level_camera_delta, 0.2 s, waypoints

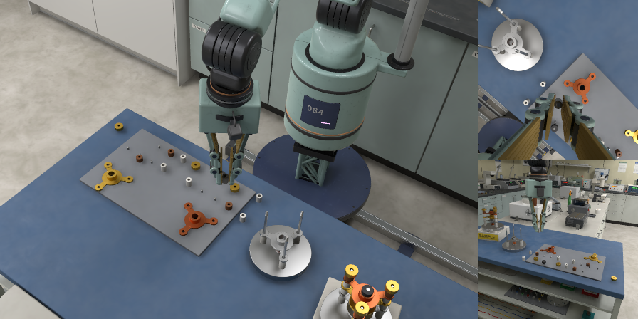R 5 914 820, -1 100 1, -100 -1 -2, 14. Base. Camera 1939, 3 73 69, 100 -4 0

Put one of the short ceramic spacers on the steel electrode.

R570490420498501499486 B500500500
